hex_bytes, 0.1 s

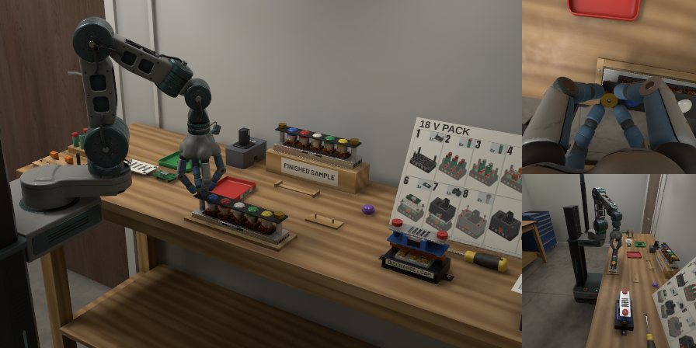R -165 782 1711, 0 100 -1, 35 -1 -94, 27, tips 0 -23 157, 23 0 157, 0 23 157, -22 0 157. Base. Camera 875, 0 40 92, 100 0 0

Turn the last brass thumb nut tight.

8008008007FD80255FD0C80080080080E80080280080F802800800800800800800
